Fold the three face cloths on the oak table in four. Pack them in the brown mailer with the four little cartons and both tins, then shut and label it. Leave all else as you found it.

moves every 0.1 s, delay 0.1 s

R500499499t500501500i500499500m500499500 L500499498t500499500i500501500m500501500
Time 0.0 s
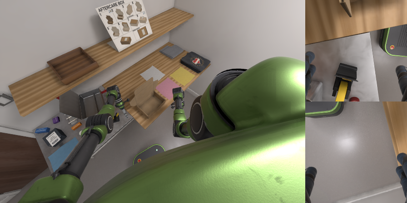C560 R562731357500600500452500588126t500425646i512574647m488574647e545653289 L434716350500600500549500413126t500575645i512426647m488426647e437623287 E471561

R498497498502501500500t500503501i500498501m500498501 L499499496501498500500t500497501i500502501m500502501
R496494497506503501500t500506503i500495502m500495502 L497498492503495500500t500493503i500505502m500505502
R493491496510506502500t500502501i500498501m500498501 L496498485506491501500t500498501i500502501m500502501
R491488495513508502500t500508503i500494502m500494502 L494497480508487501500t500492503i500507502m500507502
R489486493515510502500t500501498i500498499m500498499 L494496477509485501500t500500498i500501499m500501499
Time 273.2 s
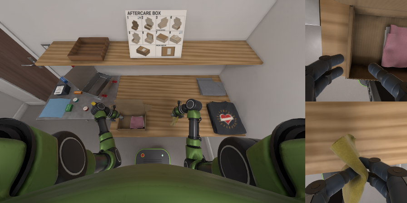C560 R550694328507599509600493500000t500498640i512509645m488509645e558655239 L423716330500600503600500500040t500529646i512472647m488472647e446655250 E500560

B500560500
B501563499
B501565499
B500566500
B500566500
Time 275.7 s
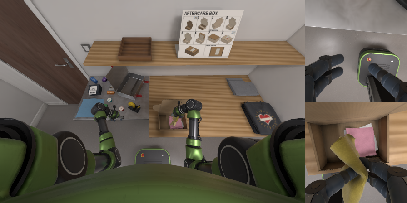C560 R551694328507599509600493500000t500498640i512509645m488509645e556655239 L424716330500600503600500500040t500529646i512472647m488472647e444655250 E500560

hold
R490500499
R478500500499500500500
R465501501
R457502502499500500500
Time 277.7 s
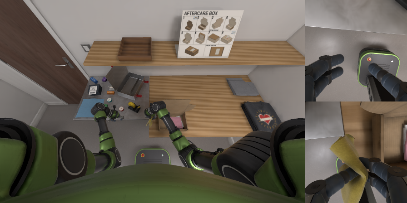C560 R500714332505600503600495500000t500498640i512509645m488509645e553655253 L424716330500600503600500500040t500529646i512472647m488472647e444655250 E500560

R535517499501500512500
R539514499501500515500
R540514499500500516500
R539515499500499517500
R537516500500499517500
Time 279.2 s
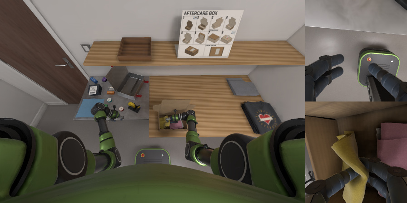C560 R539738332450586503586550502000t500498640i512509645m488509645e560654259 L424716330500600503600500500040t500529646i512472647m488472647e444655250 E500560

R513509499
R510506499
R506503499
hold
hold
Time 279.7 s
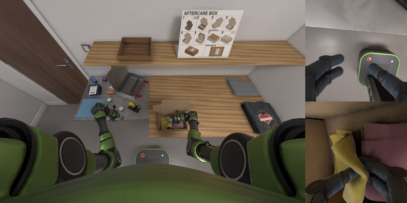C560 R543742332450587503587550502000t500498640i512509645m488509645e563653264 L424716330500600503600500500040t500529646i512472647m488472647e444655250 E500560

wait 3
R505499499500500497500t500510495i500488494m500487494
R510499499500500493500t500508497i500490496m500489496
R513498500500500489500t500503499i500493497m500493497
R513498499500501487500t500493503i500501500m500501500
R513498499500501486500t500485504i500507501m500507501
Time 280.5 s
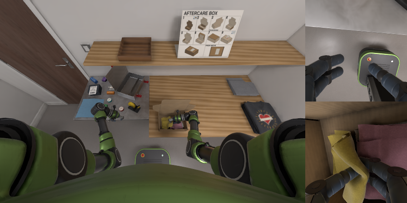C560 R546742332456590503590544502000t500498641i512509645m488509645e562653262 L424716330500600503600500500040t500529646i512472647m488472647e444655250 E500560

R513497499500501485500t500485504
R513493499500500486500t500486503i500510501m500510501
R511487499500500487500t500493502i500505501m500505501
R507477499500500488500t500494501i500506501m500506501
R503467499501500489500t500496500i500504500m500505500
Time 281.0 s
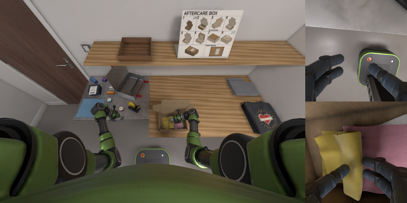C560 R552740332476597503597524501021t500480645i512518646m488518646e559654255 L424716330500600503600500500040t500529646i512472647m488472647e444655250 E500560

R500458496500500489500t500495500i500506500m500506500
R500455493500501489500
R500467493
R500483495
R500495498500500499500
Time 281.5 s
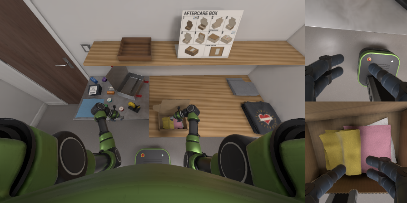C560 R553723331492600504600508500033t500475646i512525647m488524647e556655246 L424716330500600503600500500040t500529646i512472647m488472647e444655251 E500560

hold
hold
hold
hold
B500502500
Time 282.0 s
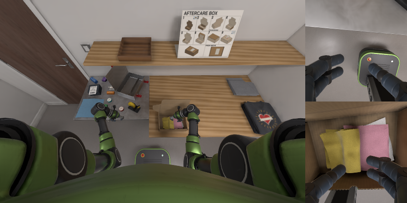C560 R553723331493600503600507500033t500474646i512525647m488525647e556655245 L424716330500600503600500500040t500529646i512472647m488472647e444655250 E500560

B500508500
B500518500
B501528500
B501536500
B501543501
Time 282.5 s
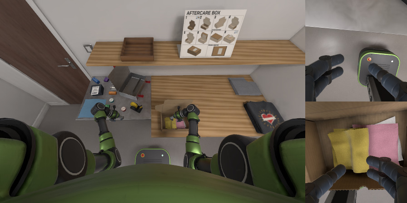C560 R552723331492600504600508500033t500474646i512525647m488525647e556655245 L422716330499600503600501500040t500529646i512472647m488472647e443655251 E500560

B501550501
B501556500
B501560500
B501562501
B501564501
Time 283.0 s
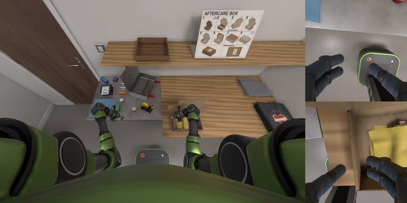C560 R553723331493600504600507500033t500474646i512525647m488525647e559655245 L423716330500600503600500500040t500529646i512472647m488472647e447655250 E500560

B501564500
B501563500
B501560501
B501556501
B501551500
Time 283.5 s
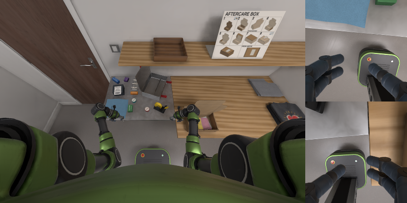C560 R554722331493600503600507500033t500474646i512525647m488525647e560655245 L424716330500600503600500500040t500529646i512472647m488472647e448655250 E500560

B501544500
B501536500
B500528500
B500519500
B500509501
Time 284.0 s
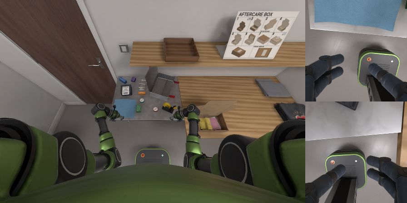C560 R554722330493600503600507500033t500474646i512525647m488525647e558655245 L425717330500600503600500500040t500529646i512472647m488472647e446655250 E500560

B501505501
B505508500
B510517499
B515526500
B519534501
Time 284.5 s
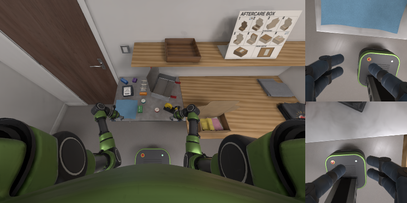C560 R552723331492600504600508500033t500474646i512525647m488525647e554655246 L422716330499600503600501500040t500529646i512472647m488472647e442655251 E500560

B523541501
B526547500
B529552500
B531556500
B533558501
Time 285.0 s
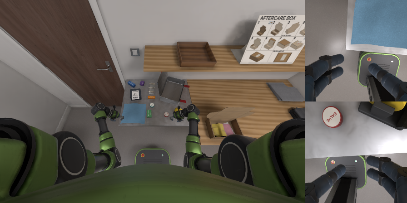C560 R553723331493600504600507500033t500474646i512525647m488525647e556655246 L423716330500600503600500500040t500529646i512472647m488472647e443655251 E500560

B534559501
B534559501
B533558500
B531556500
B529552501
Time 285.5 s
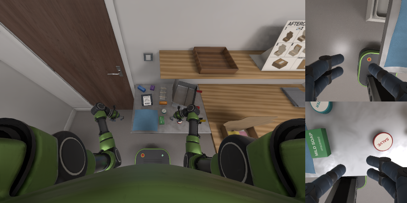C560 R554723330493600503600507500033t500474646i512525647m488525647e557655245 L424717329500600503600500500040t500529646i512472647m488472647e445655250 E500560

B526546501
B523540500
B519534500
B514526500
B510517500
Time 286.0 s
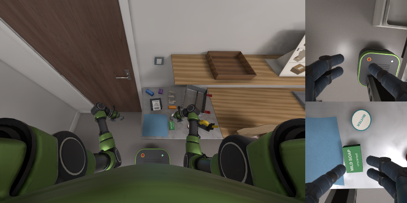C560 R554722330493600503600507500033t500474646i512525647m488525647e559655244 L424717329500600503600500500040t500529646i512472647m488472647e447655249 E500560

B505509500
hold
hold
hold
hold
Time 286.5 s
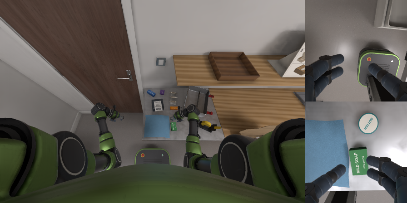C560 R553722331493600504600507500033t500474646i512525647m488525647e556655246 L423716330500600503600500500040t500529646i512472647m488472647e443655251 E500560

hold
hold
hold
hold
hold
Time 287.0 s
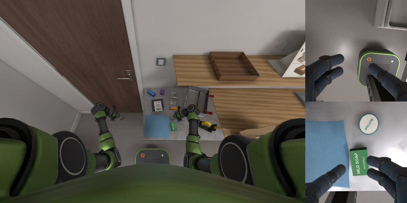C560 R554723330493600503600507500033t500474646i512525647m488525647e557655245 L424716330500600503600500500040t500529646i512472647m488472647e444655250 E500560

R496499505502501499500t500498500i500502500m500502500 L508499506502497501500t500501500i500499500
R490498512504503499500t500496500i500503500m500504500 L515499514504494501500t500502500i500498500m500499500
R483497521507504498500t500496500i500504500m500504500 L524499524507491501500
R480496526509506498500 L529498530509489502500t500502500i500498500m500498500
R478495528510506497500t500496500i500504500m500504500 L533498533510487502500
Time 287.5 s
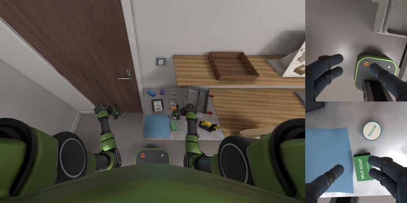C560 R550722336495599509600505497040t500471646i512528647m488528647e556655246 L429716336498600508600501508042t500530646i512471647m488471647e444655250 E500560

R477495528510506497500 L534498533511486502500t500502500i500498500m500497500
R476495528510506497500t500495500i500505500m500505500 L535498533511486502500m500498500
R476496529511506497500i500503500m500503500 L535498534511486502500t500502500i500498500m500498500
R476495529511506497500t500495500i500506500m500505500 L535498535511487502500
R477495529511506497500i500503500m500503500 L534498534511487502500t500502500i500498500m500498500
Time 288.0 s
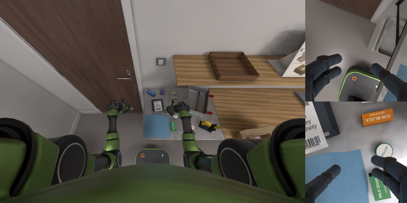C560 R539720349502597524599501488050t500466646i512533647m488533647e556655248 L444716351491597521596503528047t500533646i512468647m488468647e445655249 E500560

R481496524509506498500t500496500i500505500m500505500 L529498529510489501500
R485497518507504499500i500503500 L522498522508491501500
R491498510 L513498512
R496498504502501500500 L506498504503498500500
hold
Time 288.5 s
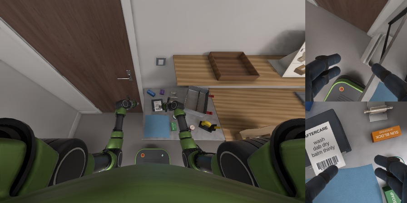C560 R533719358506594533598500482059t500461646i512538647m488538647e556655251 L454715361486594530591501541050t500534646i512467647m488467647e446655251 E500560

L501499499
hold
R500500499
hold
L499500500
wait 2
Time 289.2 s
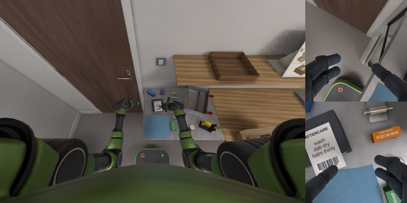C560 R533719358506594534598500482059t500461646i512538647m488538647e556655251 L454715362486594531591500541050t500534646i512467647m488467647e446655251 E500560

L499499499
hold
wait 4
Re500504500 Le500504501
R500499499
Re500509500 L500499499e500509500
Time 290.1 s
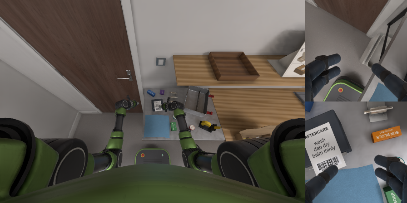C560 R533718358506594534598500482059t500461646i512538647m488538647e556655251 L454715362486594531591500541050t500534646i512467647m488467647e446655251 E500560

Re500511500 Le500511500
Re500514500 Le500514500
R500498499e500515500 Le500515500
Re500517500 Le500517501
Re500519500 Le500519501
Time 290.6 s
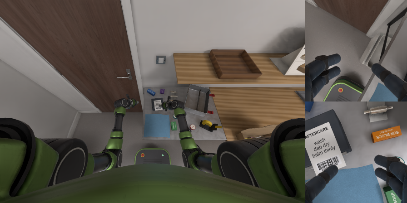C560 R532714358506594534598500482059t500461646i512538647m488538647e556655251 L454710362486594531591500541050t500534646i512467647m488467647e446655251 E500560

Re500520501 Le500520501
Re500522501 L500498499e500522502
Re500523502 Le500523503
Re500525502 Le500524504
Re500525503 Le500525504
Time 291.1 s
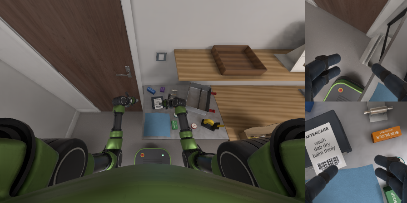C560 R532705358506594534598500482059t500461646i512538647m488538647e556655250 L454701362486594531591500541050t500534646i512467647m488467647e446655251 E500560

Re500525504 Le500525505
Re500525505 Le500525506
Re499525505 Le500525507
Re499525506 Le500525507
Re499525506 Le500525508
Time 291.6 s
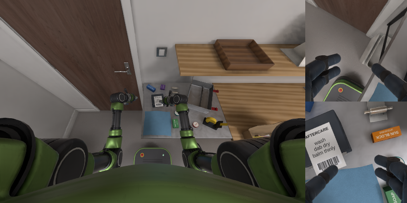C560 R532694358506594534598500482059t500461646i512538647m488538647e556655251 L454690362486594531591500541050t500534646i512467647m488467647e446655252 E500560

Re499525507 Le500525508
Re499525508 Le500525509
Re499525508 Le500525510
Re499525509 Le500525511
Re499525510 Le500525511
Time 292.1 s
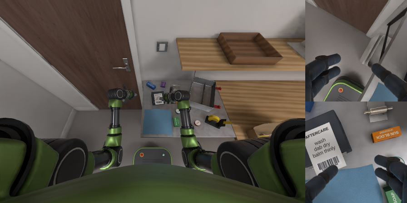C560 R532681358506594534598500482059t500461646i512538647m488538647e555656255 L454677362486594531591500541050t500534646i512467647m488467647e446655256 E500560

Re499525511 Le500525512
Re499525511 Le500524513
Re499524512 Le500524513
Re499524513 L500500499e500523514
Re499524513 Le500523515
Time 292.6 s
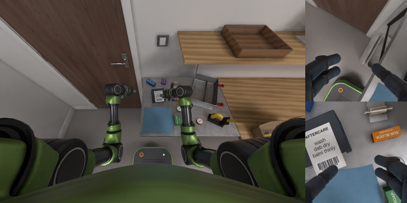C560 R532670358506594534598500482059t500461646i512538647m488538647e555655259 L454666362486594531591500541050t500534646i512467647m488467647e446655261 E500560

Re499523513 Le500522515
R500500500e499519512 Le500519513
Re499516510 Le500515512
Re499513509 Le500512510
Re499511508 L500500499e500510508
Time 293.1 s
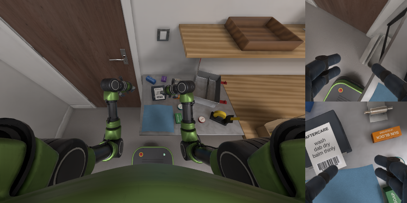C560 R532660358506594534598500482059t500461646i512538647m488538647e554654264 L454656362486594531591500541050t500534646i512467647m488467647e446653266 E500560

Le500509507
hold
hold
Re500503502 Le500503503
hold
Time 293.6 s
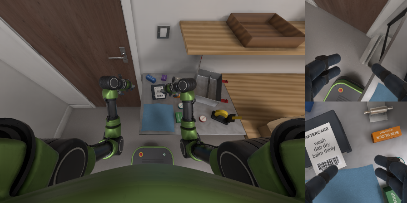C560 R532657358506594534598500482059t500461646i512538647m488538647e554653265 L453653362486594531591500541050t500534646i512467647m488467647e446652268 E500560

hold
hold
hold
R500501510
R498501522500501500500t500499500i500501500m500501500
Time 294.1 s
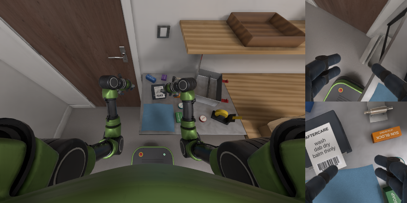C560 R532656359506594534598500482059t500461646i512538647m488538647e554653266 L454652362486594531591500541050t500534646i512467647m488467647e446652268 E500560

R497502536500502500500
R496503545t500498500i500502500
R496505550500502500500i500501500m500501500
R496505552501502500500i500501500m500501500
R496506551501502500500i500501500
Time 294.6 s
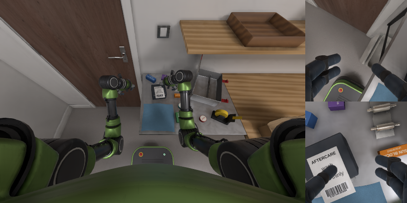C560 R531658376507594533598500479062t500460646i512539647m488539647e553649278 L454653362486594531591500541050t500534646i512467647m488467647e446652268 E500560

R496506551501502500500t500499500m500501500
R496507552501502500500i500501500m500501500
R496507554i500501500
R496508556m500501500
R496509556t500499500i500501500m500501500
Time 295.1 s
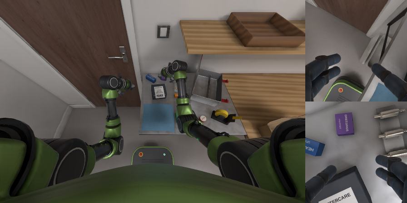C560 R529661400508594533597500477064t500459646i512540647m488540647e551641295 L454652362486594531591500541050t500534646i512467647m488467647e446652268 E500560

R497512552i500501500
R499515545m500501500
R501524536
R502531528
R503535519501500500500
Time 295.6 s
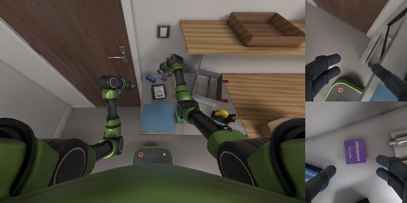C560 R529669420508594533597500476065t500458646i512540647m488540647e550628311 L454653361486594531591500541050t500534646i512467647m488467647e446652268 E500560

R503532511
R502521504
R501509501
hold
hold
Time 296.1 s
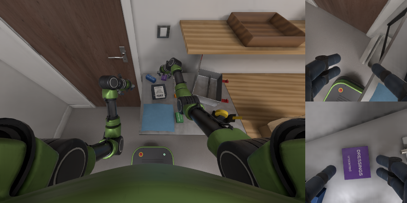C560 R529679425508594533597500476065t500458646i512540647m488541647e550623316 L454652361486594531591500541050t500534646i512467647m488467647e446652268 E500560

hold
R501507501t500502500i500498500m500498500
R501514503t500506499i500495499m500495499
R502516505t500501500i500499500m500499500
R501514504t500506499i500495500m500495500
R501507503t500499500i500501500m500500501
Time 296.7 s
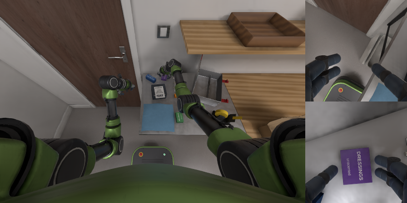C560 R530683426508594533597500477059t500462645i512538646m488538646e550621317 L454653361486594531591500541050t500534646i512467647m488467647e446652268 E500560

hold
Rm500502500
R500499498t500505500i500496500m500495499
Rt500505500
Rt500505500m500495500
